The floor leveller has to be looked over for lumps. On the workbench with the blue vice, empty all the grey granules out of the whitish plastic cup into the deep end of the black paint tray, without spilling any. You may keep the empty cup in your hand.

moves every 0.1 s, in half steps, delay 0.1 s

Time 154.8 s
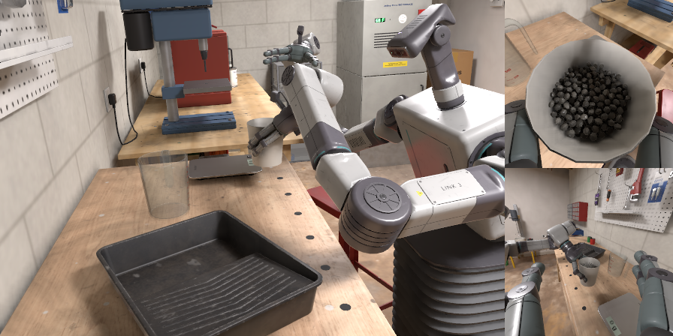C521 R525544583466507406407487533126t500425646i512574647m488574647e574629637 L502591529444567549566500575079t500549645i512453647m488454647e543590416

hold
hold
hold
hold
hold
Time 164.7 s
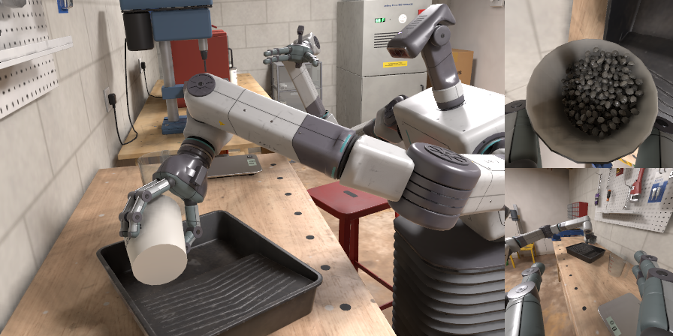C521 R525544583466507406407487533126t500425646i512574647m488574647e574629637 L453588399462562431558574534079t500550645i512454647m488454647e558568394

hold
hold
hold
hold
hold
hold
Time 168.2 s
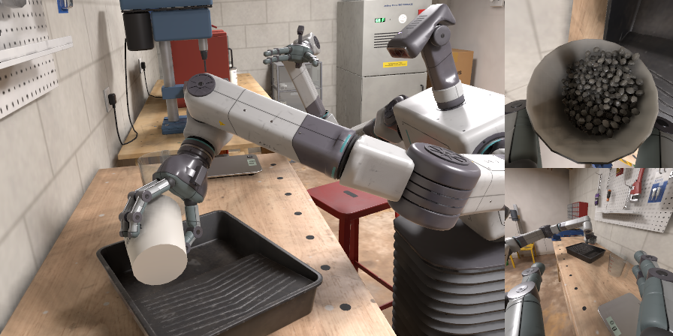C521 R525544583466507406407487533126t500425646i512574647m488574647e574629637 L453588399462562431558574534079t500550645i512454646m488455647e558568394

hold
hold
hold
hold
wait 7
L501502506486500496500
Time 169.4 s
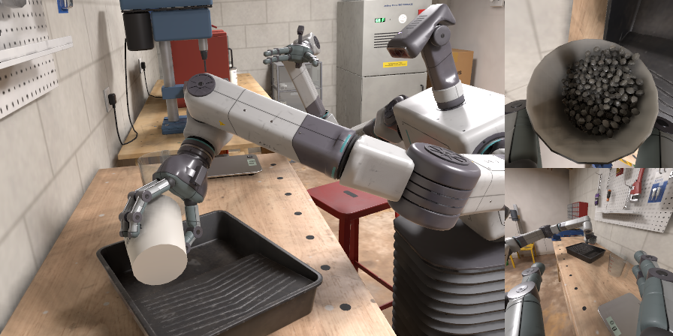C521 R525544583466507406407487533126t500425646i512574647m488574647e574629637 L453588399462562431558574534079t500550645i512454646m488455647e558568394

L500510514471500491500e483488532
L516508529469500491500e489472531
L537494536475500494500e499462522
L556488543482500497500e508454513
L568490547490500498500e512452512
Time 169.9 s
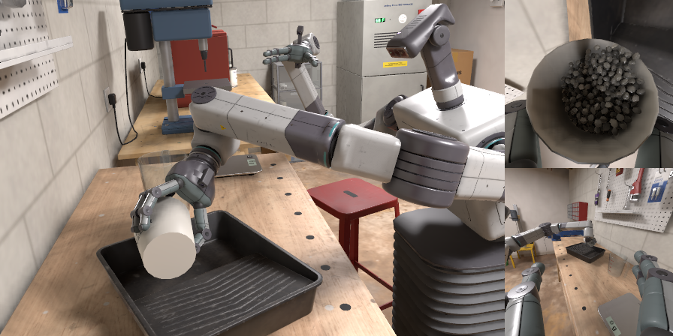C521 R525544583466507406407487533126t500425646i512574647m488574647e574629637 L457589405465547419562577517079t500550645i512454646m488455647e557562398

L573494550e514452512
L575494550500498498500e520448513
L568498545e509462518
L549492536e505472517
L520494517498500498500e497484520
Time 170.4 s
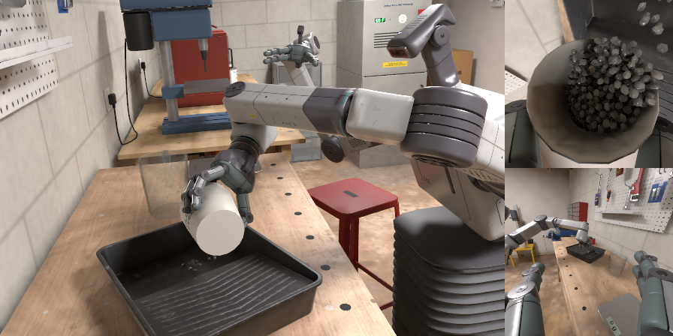C521 R525544583466507406407487533126t500425646i512574647m488574647e574629637 L475589418465545417563577515079t500550645i512455646m488455647e562549400

L486494498496500499500e488492526
L451492478494498499500
L428492467492500497500
L413490458492500497500
L412490454492500499500
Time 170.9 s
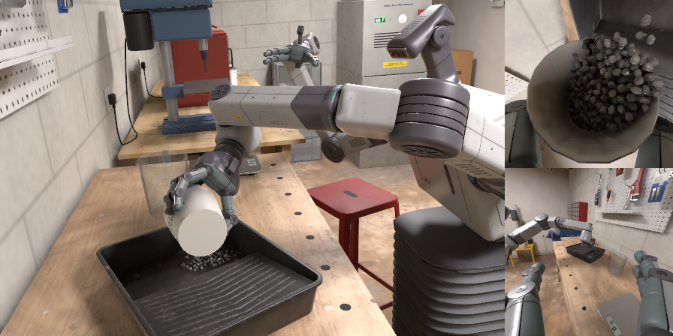C521 R525544583466507406407487533126t500425646i512574647m488574647e574629637 L465588414467541415564576511079t500550645i512455646m488455647e560547406

L412490456492502499500
L415490460490502498500
L437490478490502498500
L468494499492502501500
L507492521496502501500
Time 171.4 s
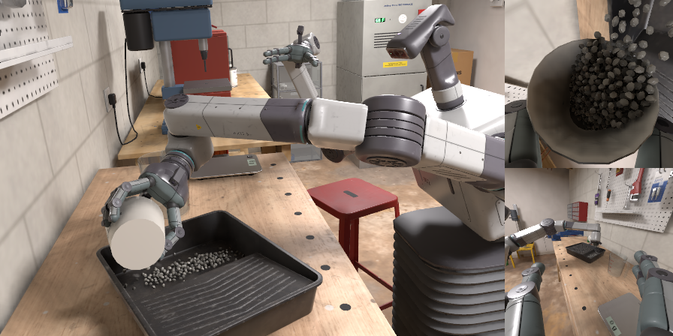C521 R525544583466507406407487533126t500425646i512574647m488574647e574629637 L443587406468535412566575506079t500550645i512455646m488455647e550555419

L540494541
L568494559
L580494569
L586496574
L586496572
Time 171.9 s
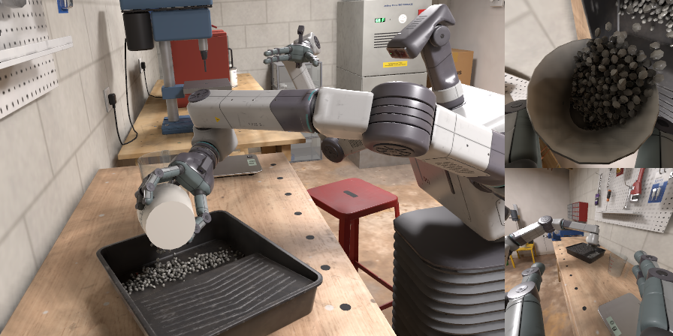C521 R525544583466507406407487533126t500425646i512574647m488574647e574629637 L457587420466533412565576504079t500550645i512455646m488455647e553550418

L578496561
L563496548e508472524
L530496527498498498500
L497492506494498499500
L457496477492500497500
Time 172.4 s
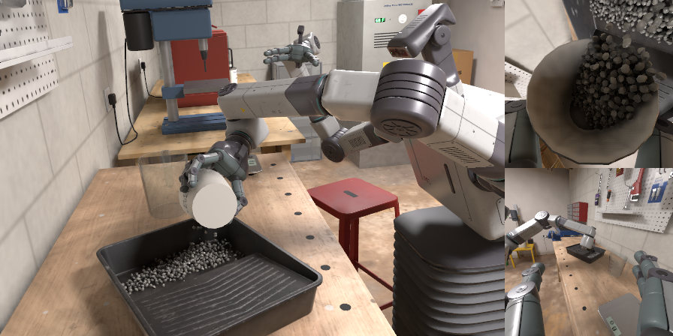C521 R525544583466507406407487533126t500425646i512574647m488574647e574629637 L471586433467532411566575503079t500550645i512455646m488455647e556542420

L430496459490500496500
L417494449492500499500
L417492451492500499500
L417490449492500499500e464554537
L424492454492502499500
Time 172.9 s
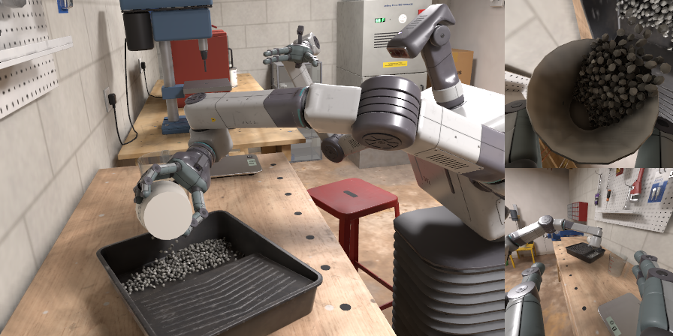C521 R525544583466507406407487533126t500425646i512574647m488574647e574629637 L451586422469526409567574498079t500550645i512455646m488455647e550549427

L443494463492502499500
L469492477494502499500
L502492498496502499500
L532494515
L562496532
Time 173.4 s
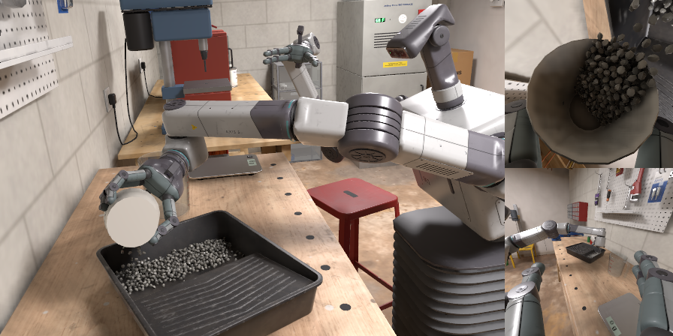C521 R525544583466507406407487533126t500425646i512574647m488574647e574629637 L442585416469522408569573494078t500550645i512455646m488455647e546557432

L581494541
L590496548500500500500
L594496549e522464491
L594498545
L586496536
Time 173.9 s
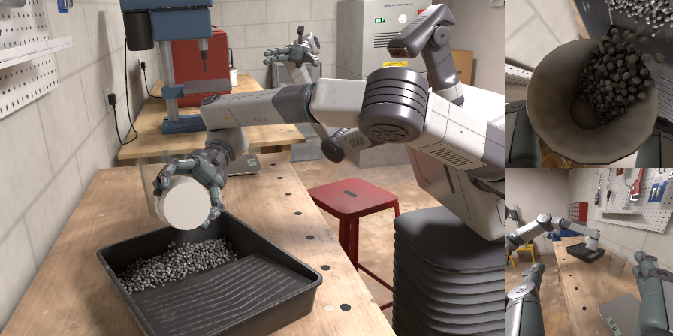C521 R525544583466507406407487533126t500425646i512574647m488574647e574629637 L463585428467521408568573492078t500550645i512455646m488455647e553546425

L558496515500498500500
L525496494496498499500
L487498468492498497500
L453496448492498497500
L434494433492498499500
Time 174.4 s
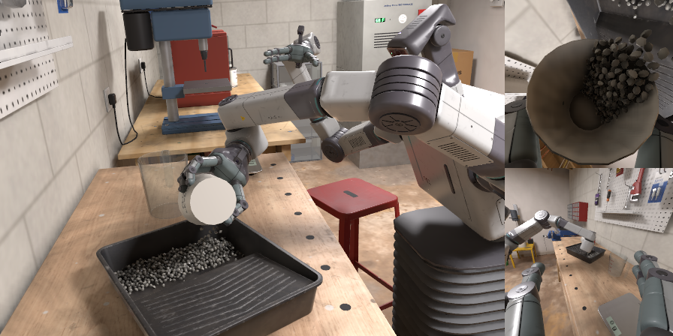C521 R525544583466507406407487533126t500425646i512574647m488574647e574629637 L470585427468518407569572490078t500550645i512455646m488455647e556542423

L424494427492500499500e474542500
L422494429492502499500
L424494431492502499500
L434494443490502496500
L455496463492502499500
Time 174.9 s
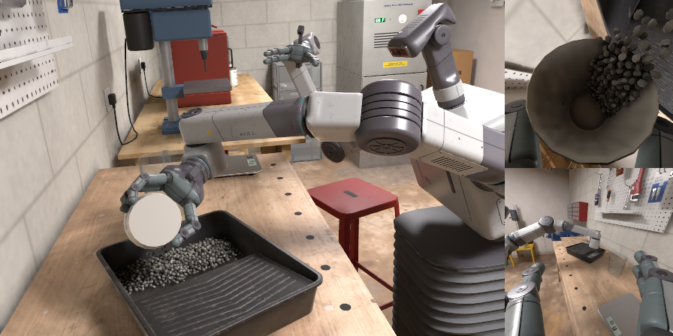C521 R525544583466507406407487533126t500425646i512574647m488574647e574629637 L449584409469512406570570486078t500550645i512455646m488455647e550551424

L490496486
L525496508498502500500
L560494530
L582496545502500500500
L589496552
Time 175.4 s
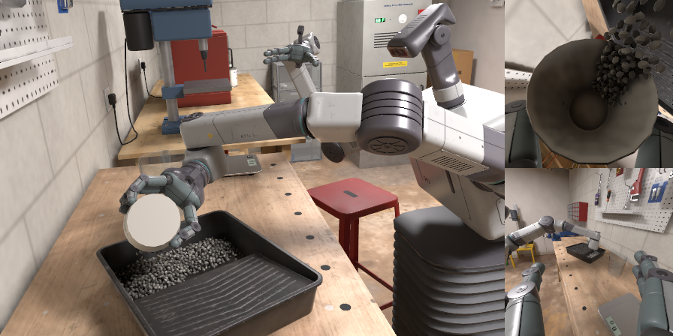C521 R525544583466507406407487533126t500425646i512574647m488574647e574629637 L453584410468509406571568482078t500550645i512455646m488455647e551550423

L589498552500498500500
L584498547e516474504
L570498541e513478508
L546498527498498500500
L520498513496500499500
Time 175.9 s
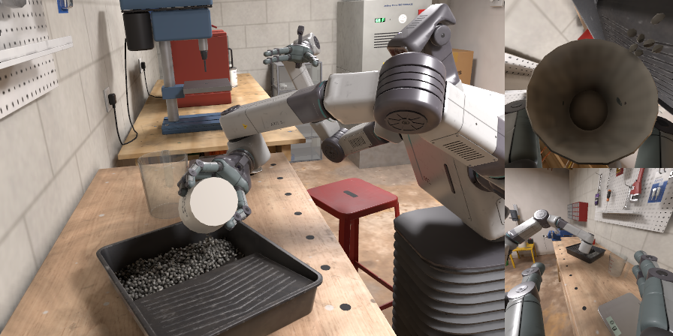C521 R525544583466507406406487533126t500425646i512574647m488574647e574629637 L474584423468509406571568482078t500550645i512455646m488455646e557541421

L486498496490500496500
L458494481483498495500
L440494472479498495500
L436494472479500495500e470540526
L451492478483502495500e473538516
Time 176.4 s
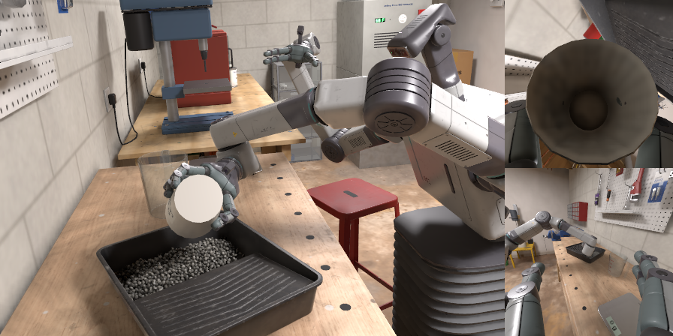C521 R525544583466507406407487533126t500425646i512574647m488574647e574629637 L464583420469496405573563474078t500550645i512455646m488455646e554543426

L474492488488502498500e484524514
L491492495492502499500
L500494498
hold
hold
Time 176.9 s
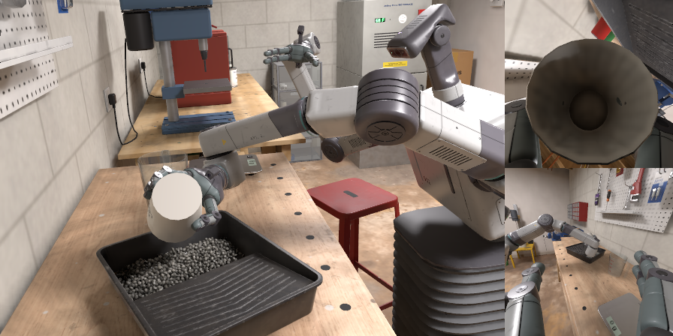C521 R525544583466507406407487533126t500425646i512574647m488574647e574629637 L459582418468489406574559468078t500550645i512455646m488455646e551547429

hold
hold
L503498496
hold
L503498496
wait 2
L500496498510498504500
L496494499519498509500
L492494499526498512500
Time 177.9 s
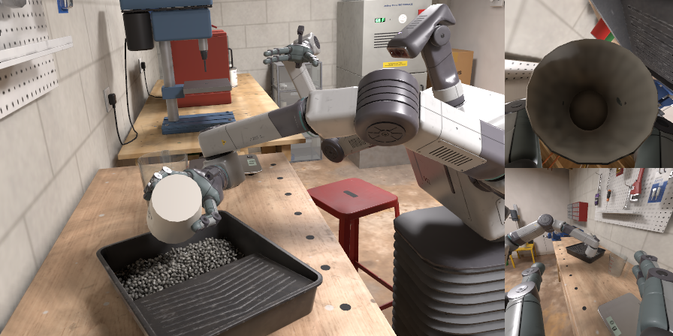C521 R525544583466507406407487533126t500425646i512574647m488574647e574629637 L458582418469491405574560470078t500550645i512455646m488455646e551547428

L490494500530498513500
L488494500532500513500
L488494498534500515500
L490496498534498515500
L492496501534498513500
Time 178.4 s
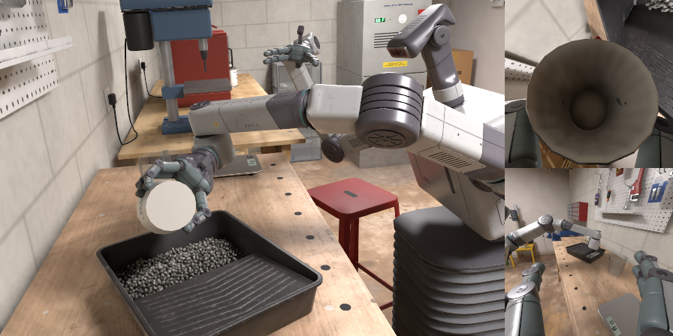C521 R525544583466507406407487533126t500425646i512574647m488574647e574629637 L455582418470514406566575490078t500550645i512455646m488455646e551548425

L490494498534498513500
L490492498534498515500
L492494499534498515500
L492496499534500513500
L492496497534500513500
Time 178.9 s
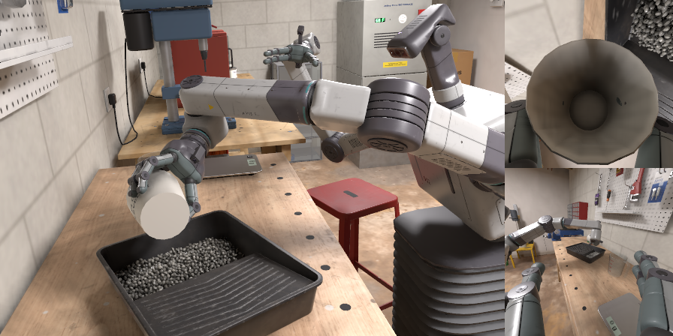C521 R525544583466507406407487533126t500425646i512574647m488574647e574629637 L452582419468540414555582517078t500550645i512455646m488455646e552549421

L492496497534498515500
L492498497534498515500
L492498499532498513500
L492498499532498515500
L494498497534498515500
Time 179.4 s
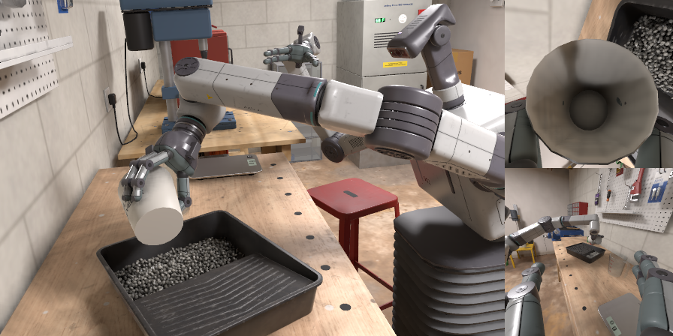C521 R525544583466507406407487533126t500425646i512574647m488574647e574629637 L449582419463559428545579541078t500550645i512455646m488455646e553551415

L494500497534500515500
L495500495534498513500
L496502497534498513500
L496504497534498515500
L494506497534500515500
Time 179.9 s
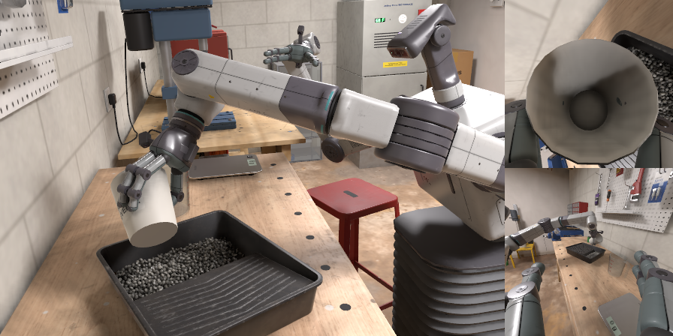C521 R525544583466507406407487533126t500425646i512574647m488574647e574629637 L446583420455574450533566568078t500550645i512455646m488455646e556554406

L495506495534500513500
L497508495534498513500
L496510497534498515500
L496512497534498515500
L499512496534498513500
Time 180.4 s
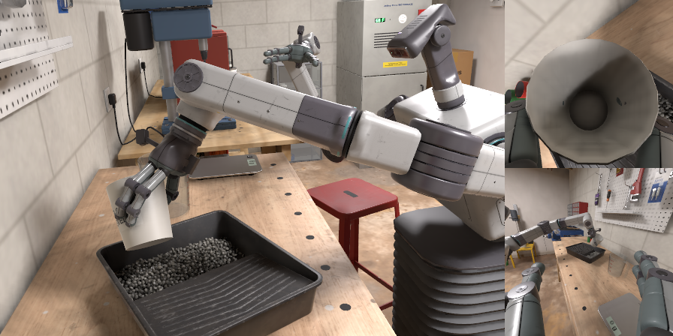C521 R525544583466507406407487533126t500425646i512574647m488574647e574629637 L444586420445579474524545586078t500550645i512455646m488455646e560560395

L499516496534498513500
L498518498534500515500
L499520496534498515500
L501522496534498515500
L500524498534498513500
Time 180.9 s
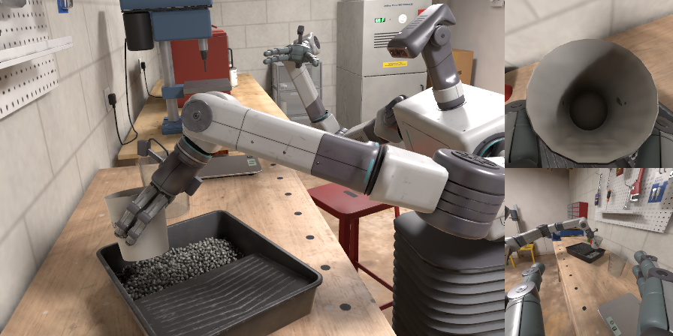C521 R525544583466507406407487533126t500425646i512574647m488574647e574629637 L442591420435576498518519597078t500550645i512455646m488455646e565569385

L503528496530500513500
L505536497517500509500
L512542500506500503500
L534534517
L558520533
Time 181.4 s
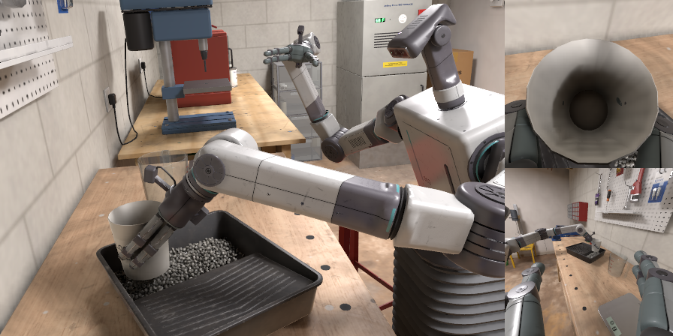C521 R525544583466507406407487533126t500425646i512574647m488574647e574629637 L443601420429569512516500599078t500550645i512455646m488455646e571578378

L574504546
L579500549e531488481
L579500551e527488484
L577500551
L563502550
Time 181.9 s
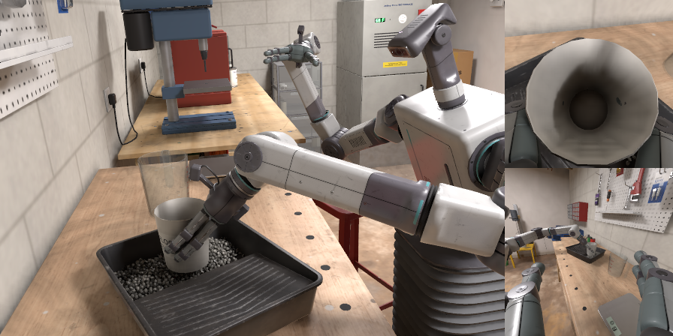C521 R525544583466507406407487533126t500425646i512574647m488574647e574629637 L461603431428568512516500599078t500550645i512454646m488455646e580577371

L541498547
L517500545
L492502535
L463502504
L440500472
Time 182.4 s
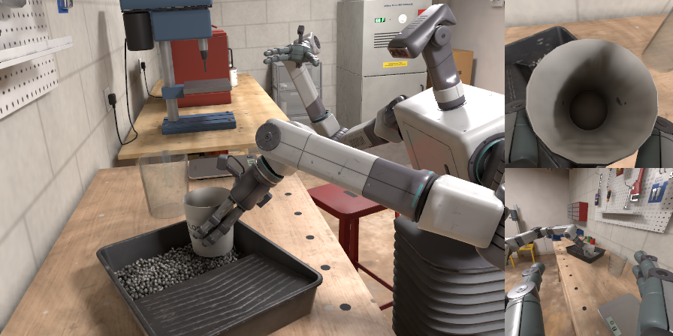C521 R525544583466507406407487533126t500425646i512574647m488574647e574629637 L469604444428569512516500599078t500550645i512454646m488455646e579576372

L427498452
L421496447
L422496445e465502527
L423496446
L442496446
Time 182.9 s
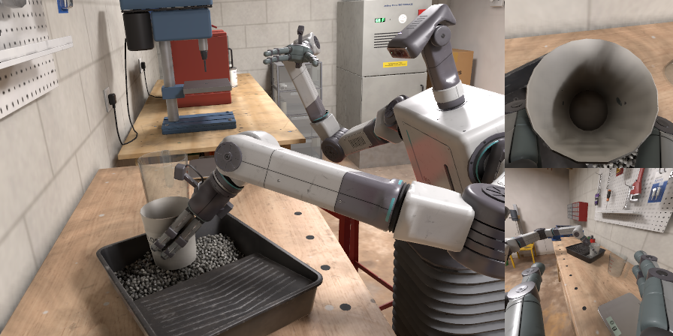C521 R525544583466507406407487533126t500425646i512574647m488574647e574629637 L450605433429570512517499599078t500550645i512454646m488455646e571577377

L466500448
L489496452
L512496461
L541496494
L567496527
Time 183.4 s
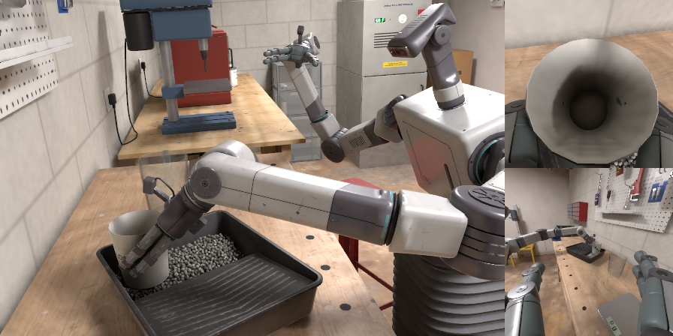C521 R525544583466507406407487533126t500425646i512574647m488574647e574629637 L441605420429569512517499599078t500550645i512454646m488455646e570579378

L580496547
L583498551
L583498553
L579496551
L562496544e511490496
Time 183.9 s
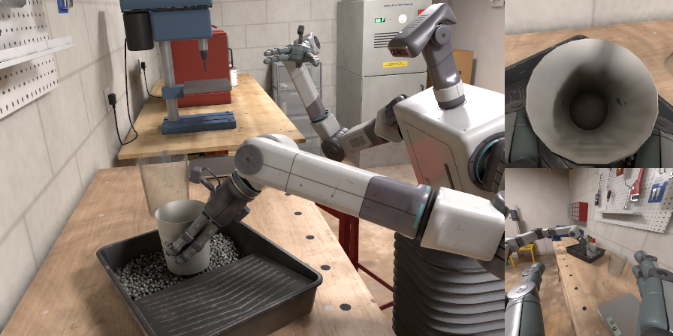C521 R525544583466507406407487533126t500425646i512574647m488574647e574629637 L461605431428569512516500599078t500550645i512454646m488455646e580579371

L539488534
L514458516
L499426504
L505404497
L521400497
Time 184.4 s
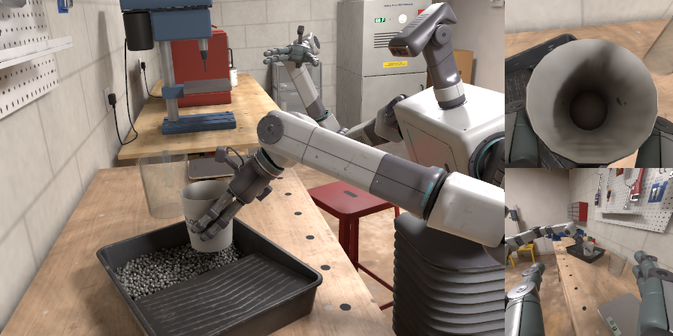C521 R525544583466507406407487533126t500425646i512574647m488574647e574629637 L470596439428569512516500599078t500550645i512454646m488455646e581575371

L539410498
L551430498e517478495
L537460498e513484496
hold
hold
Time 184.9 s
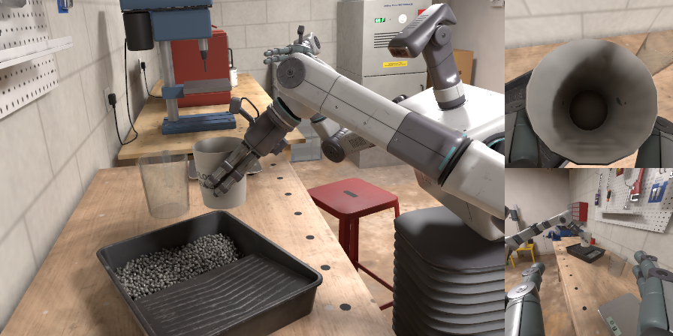C521 R525544583466507406407487533126t500425646i512574647m488574647e574629637 L478577438428569512517500599078t500550645i512454646m488455646e584569370

hold
hold
hold
L504496499
L504496501
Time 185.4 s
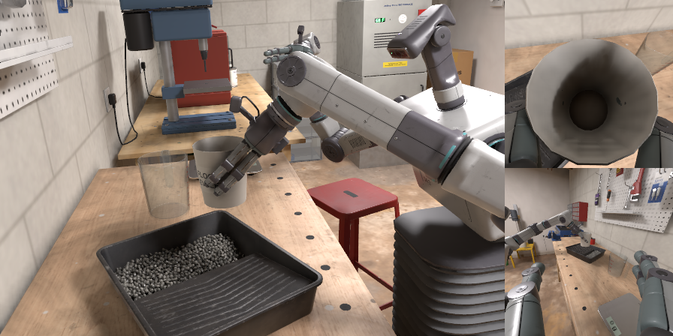C521 R525544583466507406407487533126t500425646i512574647m488574647e574629637 L478577438429569512517500599078t500550645i512454646m488455646e584569370

hold
hold
hold
L487498492500498500500
L469502481500494502500
L444510471498490502500
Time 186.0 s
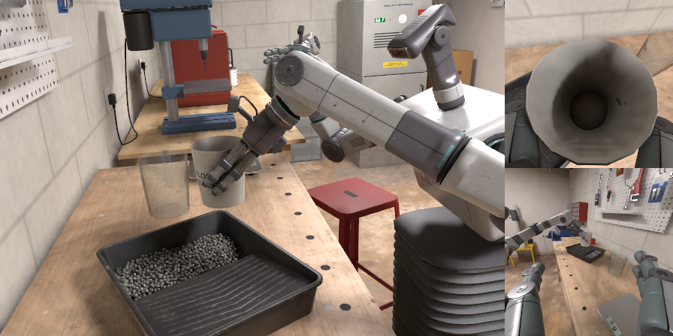C521 R525544583466507406407487533126t500425646i512574647m488574647e574629637 L476577437428569511515500599078t500550645i512454646m488455646e584568371

L427518462498488502500
L417528459500488502500
L414538454500486502500
L418546457497486504500
L425552460497488504500e459512528
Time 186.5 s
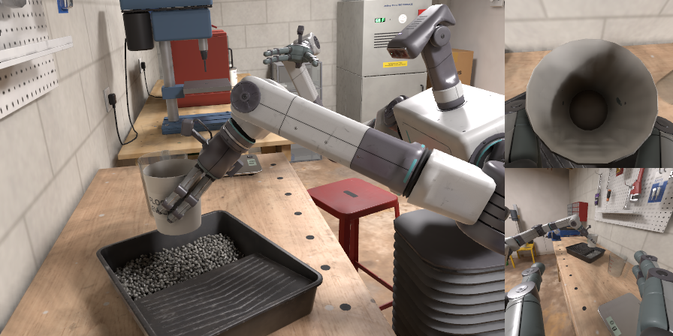C521 R525544583466507406407487533126t500425646i512574647m488574647e574629637 L455585427427569502504501600078t500550645i512454646m488455646e575570376

L438556468498490502500e468514523
L455552475500492502500e475516518
L471548481500496502500
L484532487
L495516495
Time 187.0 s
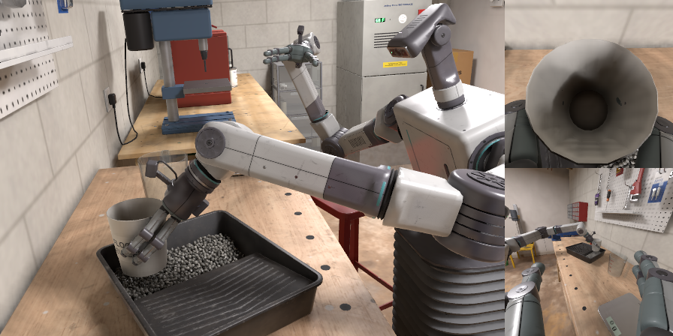C521 R525544583466507406407487533126t500425646i512574647m488574647e574629637 L441599420426568497497502600078t500550645i512454646m488455646e568574380

hold
L504496501
hold
L502498498
L502506498
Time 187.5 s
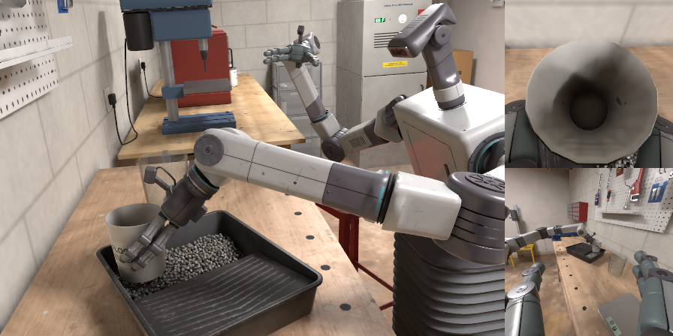C521 R525544583466507406407487533126t500425646i512574647m488574647e574629637 L440600419426567497497502600078t500550645i512454646m488455646e568575381

L502514500
L502514500
L502510500
L504506499
L504504501
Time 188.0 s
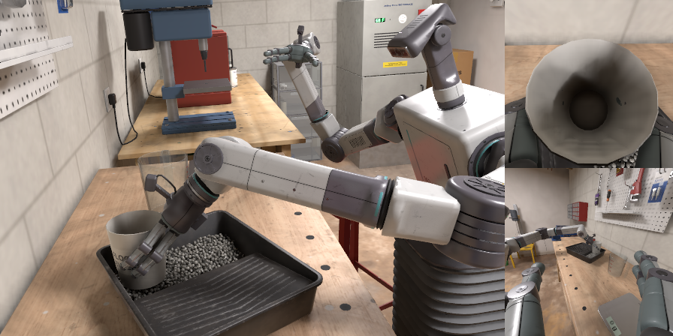C521 R525544583466507406407487533126t500425646i512574647m488574647e574629637 L440604420426567497497502600078t500550645i512454646m488455646e568576380

L510500504
L513496510
L504484513
L494474515
L483478516
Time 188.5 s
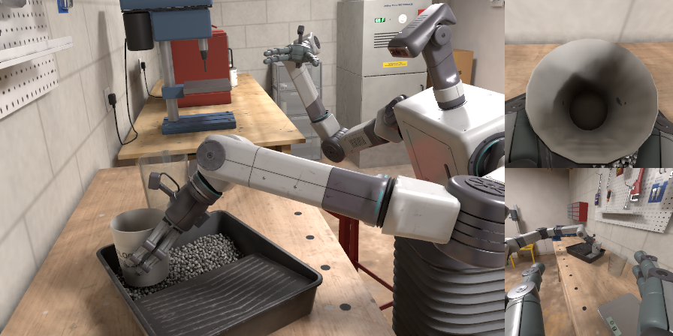C521 R525544583466507406407487533126t500425646i512574647m488574647e574629637 L441603422426567497497502600078t500550645i512454646m488455646e568576380

L480490513
L487506506
L498512500
L502510498
L502506498
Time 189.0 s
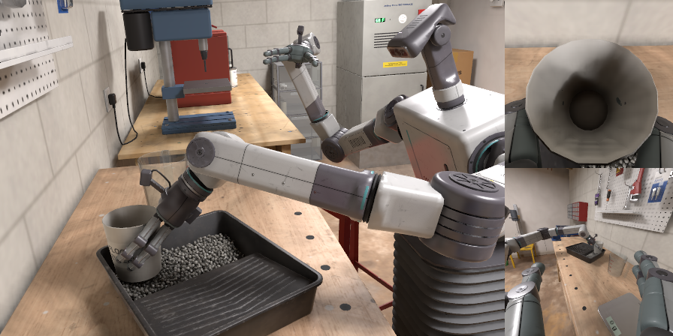C521 R525544583466507406407487533126t500425646i512574647m488574647e574629637 L437604424426568496497502600078t500550645i512454646m488455646e565575384

L502504500
L504502501
L510500502
L517494505
L519474505
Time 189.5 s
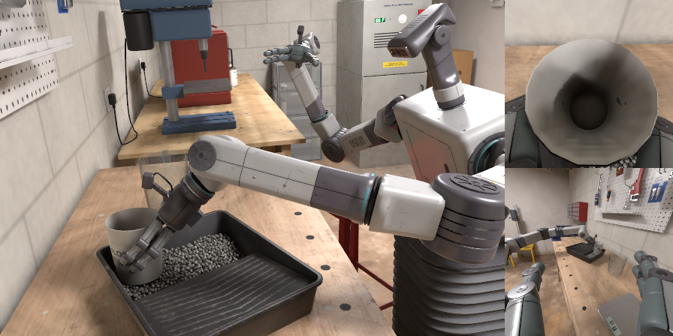C521 R525544583466507406407487533126t500425646i512574647m488574647e574629637 L438605425426567497497502600078t500550645i512454646m488455646e565576383

L522448503
L532424505
L543412509
L554412515
L560424519e519468493
